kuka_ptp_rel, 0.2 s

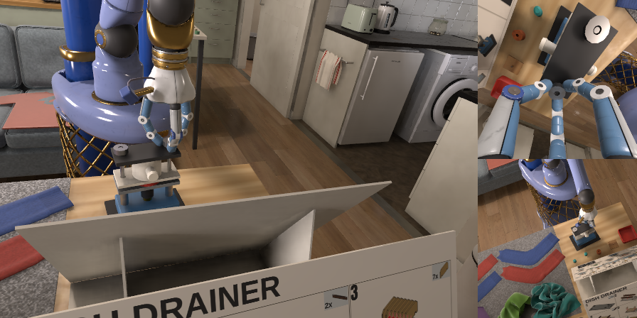R joints -15 23 -33 104 14 58 172, 489 -86 969, 0 0 -100, -96 27 0, 20, tips 0 -17 146, 15 9 146, -16 9 146. Torso joints 503. Base. Camera 980 -381 1285, -61 61 -52, 65 75 12

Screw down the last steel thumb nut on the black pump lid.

PTP_REL {A1 -6.45, A2 1.69, A3 -8.66, A4 0.24, A5 4.53, A6 0.57, A7 -0.07}
GRIP(4.7)
